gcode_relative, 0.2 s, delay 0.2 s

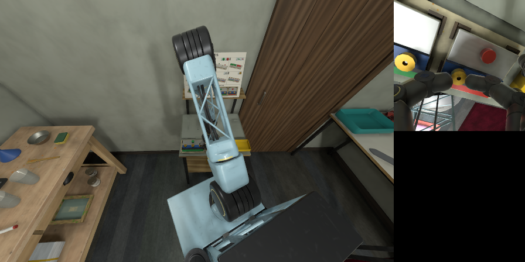R 480 -170 47, -1 -11 -99, -7 -99 11, 16, tips 0 -22 158, 30 95 176, 0 18 161, -30 97 176. Camera 8 170 936, 57 -27 -78, -43 -90 0

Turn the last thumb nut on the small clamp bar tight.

G91 G1 X0.0 Y0.0 Z0.0 A0.0 B0.0 C0.0 S22.6
M100 (thumb) 0.0 -2.5 0.0
M100 (index) 0.0 7.6 -3.3
M100 (middle) 0.0 3.3 0.0
M100 (ring) 0.0 6.9 -4.1
